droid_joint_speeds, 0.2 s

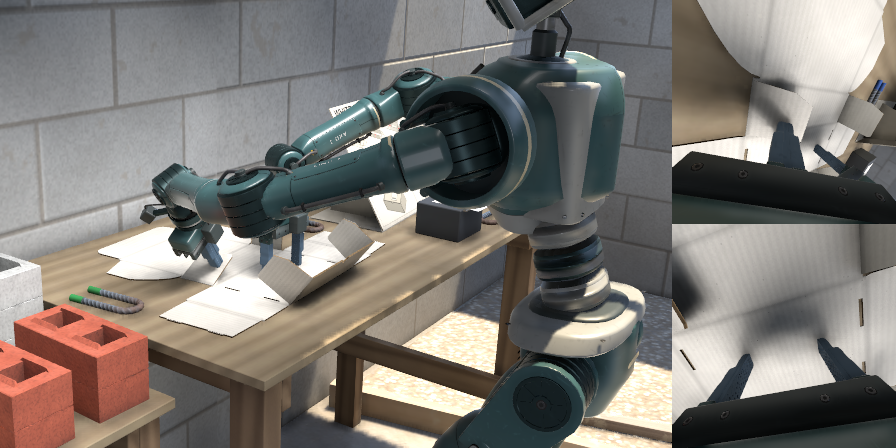R joints 87 7 -115 68 -83 66 -120, 511 -18 795, 1 0 -100, 0 -100 0, 90. L joints 67 24 -75 55 -79 65 -156, 593 87 819, 4 -57 -82, 5 -82 57, 0. Torso joints 371. Base. Camera -424 1324 1398, 50 -82 -30, -85 -53 4

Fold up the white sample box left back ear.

[0.00, 0.00, 0.00, 0.00, 0.00, 0.00, 0.00, 0.18, 0.23, 0.07, -0.19, 0.20, -0.23, 0.17, 0.34, 1.00, 0.000, 0.000, 0.000, 0.00]
